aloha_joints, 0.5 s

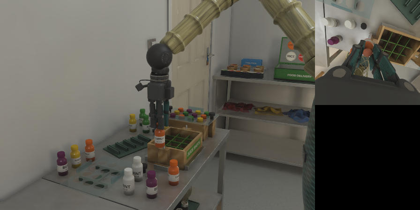R joints 143 24 34 114 -48 -54 60, 656 -115 1015, 0 1 -100, -14 -99 -1, 23. Torso joints 587. Base. Camera 316 845 1399, 33 -90 -30, -94 -34 -1
[2.504, 0.423, 0.600, 1.993, -0.840, -0.945, 1.040, 0.21, 0.587, 0.000, 0.000, 0.000]

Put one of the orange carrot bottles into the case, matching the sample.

[2.568, 0.592, 0.506, 1.963, -0.885, -1.049, 0.881, 0.17, 0.587, 0.000, 0.000, 0.000]
